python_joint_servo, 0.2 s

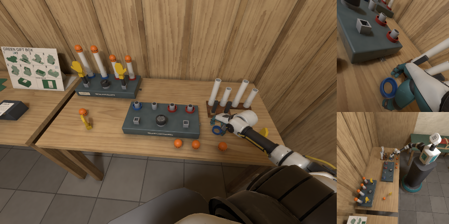R joints -16 53 93 50 -39 4, 382 -506 26, 0 0 -100, 100 0 0, 71, tips 15 4 124, 24 89 125, 7 89 126, -10 40 66, -22 39 60. Torso joints 420. Base. Head -25 48. Camera 64 -39 721, 60 -28 -75, -42 -91 0
arm.servo_j([-0.275, 0.924, 1.624, 0.870, -0.678, 0.064])
arm.gripper.move(0.071)
arm.move_thumb(0.015, 0.004, 0.124)
arm.move_index(0.024, 0.089, 0.125)
arm.move_middle(0.007, 0.089, 0.126)
arm.move_ring(-0.010, 0.040, 0.066)
arm.move_little(-0.022, 0.039, 0.060)
torso.move(0.420)
base.move(0.000, 0.000, 0.000)
head.move(-0.435, 0.839)

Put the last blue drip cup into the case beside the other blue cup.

arm.servo_j([-0.258, 0.892, 1.598, 0.863, -0.681, 0.030])
arm.gripper.move(0.070)
arm.move_little(-0.021, 0.039, 0.060)
